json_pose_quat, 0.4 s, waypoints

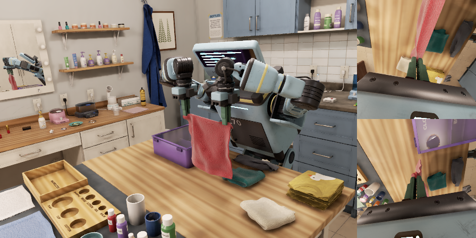R 497 -11 302, -1 0 -100, -100 1 1, 4. L 498 220 302, 1 0 -100, -100 1 -1, 4. Base. Camera 1298 904 619, -61 -74 -27, -76 65 -7
{"right": {"position": [0.497, -0.011, 0.302], "rotation": [0.006, 0.704, -0.710, -0.003], "gripper": 0.004}, "left": {"position": [0.498, 0.220, 0.302], "rotation": [0.002, -0.703, 0.712, -0.004], "gripper": 0.004}, "base": [0.000, 0.000, 0.000]}

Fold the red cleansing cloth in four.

{"right": {"position": [0.489, 0.015, 0.302], "rotation": [0.005, 0.702, -0.712, -0.003], "gripper": 0.002}, "left": {"position": [0.490, 0.246, 0.302], "rotation": [0.003, -0.702, 0.712, -0.002], "gripper": 0.002}}
